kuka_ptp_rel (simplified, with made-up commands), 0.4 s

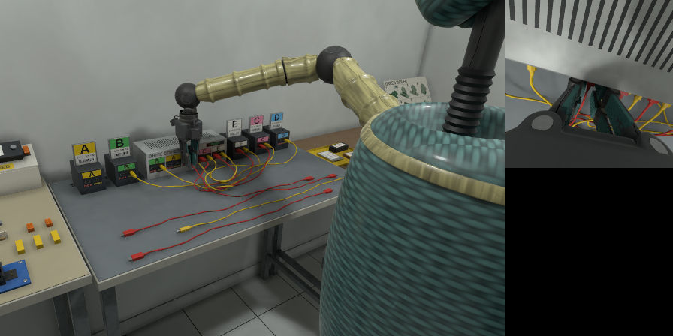R joints 117 54 49 88 -73 -74 55, 801 -460 59, -1 0 -100, -49 -87 1, 16. Torso joints 567. Base. Camera 113 577 598, 36 -84 -41, -91 -42 6

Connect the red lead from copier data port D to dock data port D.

PTP_REL {A1 0.30, A2 0.17, A3 -0.01, A4 0.26, A5 -0.05, A6 0.11, A7 0.06}
GRIP(30.8)
